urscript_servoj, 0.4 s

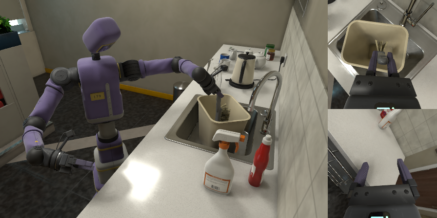R joints 47 38 -34 73 -64 59 -127, 471 -100 125, 34 90 -27, 60 1 80, 68. L joints 135 86 -124 93 -135 103 78, 289 534 212, -5 73 -68, 98 -8 -16, 22. Torso joints 416. Camera 1081 -52 701, -80 30 -52, 35 94 0
servoj([0.8150, 0.6598, -0.5869, 1.2797, -1.1157, 1.0362, -2.2102]) # right
rq_move(1) # right
servoj([2.3646, 1.5015, -2.1586, 1.6210, -2.3502, 1.7946, 1.3648]) # left
rq_move(173) # left
set_torso([0.416])

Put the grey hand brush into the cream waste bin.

servoj([0.8145, 0.6597, -0.5863, 1.2792, -1.1148, 1.0369, -2.2113]) # right
servoj([2.0937, 1.4240, -2.2601, 1.5762, -2.3326, 1.5186, 1.5863]) # left
rq_move(254) # left
